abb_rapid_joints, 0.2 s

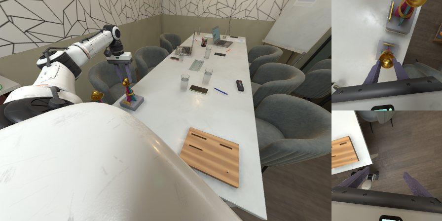R joints 113 58 -94 92 -77 105 -145, 465 -345 342, 0 0 -100, 0 -100 0, 128. L joints 49 82 -37 57 79 -97 -163, 355 706 206, 0 0 -100, -71 71 0, 44. Torso joints 378. Base. Head 48 47. Camera 123 60 597, 46 51 -73, 75 -67 0
T_ROB_R: MoveAbsJ [112.9,58.2,-94.4,91.9,-77.2,104.6,-145.0], vmax, fine, tool0;
T_ROB_R: g_MoveTo 128.0;
T_ROB_L: MoveAbsJ [49.2,82.3,-37.1,57.1,79.0,-97.3,-163.3], vmax, fine, tool0;
T_ROB_L: g_MoveTo 44.2;
Set_torso [377.9];
Set_base [0.0,0.0,0.0];
Set_head [48.3,46.8];

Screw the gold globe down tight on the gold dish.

T_ROB_L: MoveAbsJ [49.1,82.3,-36.9,57.1,78.9,-97.3,-159.8], vmax, fine, tool0;
